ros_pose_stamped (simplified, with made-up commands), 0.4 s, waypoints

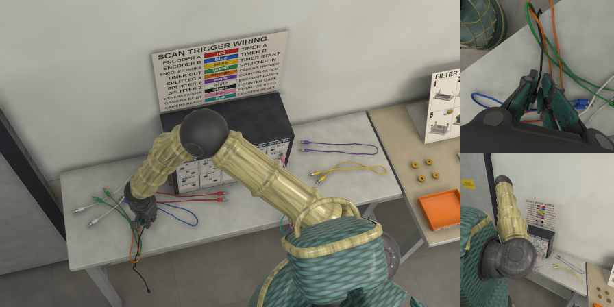R 680 77 49, -1 -2 -100, 96 28 -1, 11. Base. Camera 11 339 1729, 36 -34 -87, -65 -76 3
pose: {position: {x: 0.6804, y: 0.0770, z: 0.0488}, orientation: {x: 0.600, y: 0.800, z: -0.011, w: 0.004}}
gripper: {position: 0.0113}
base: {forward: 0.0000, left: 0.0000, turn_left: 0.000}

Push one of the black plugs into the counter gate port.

pose: {position: {x: 0.6695, y: 0.1154, z: 0.0569}, orientation: {x: 0.596, y: 0.797, z: 0.054, w: -0.081}}
gripper: {position: 0.0000}
